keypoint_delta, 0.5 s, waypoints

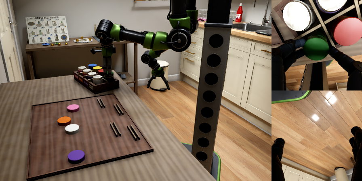R 160 648 1592, 7 99 14, -93 2 36, 126, tips 0 -75 146, 12 74 147, -12 74 147. L -144 403 1193, 0 100 -4, -1 4 100, 41, tips 0 29 144, 12 -29 146, -12 -29 146. Base. Camera 1308, 0 39 92, 100 0 0

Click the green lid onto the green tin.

R500500500i500500500m500500500 L500505500500499485500501515t500489497i500511497m500510497 B500500499
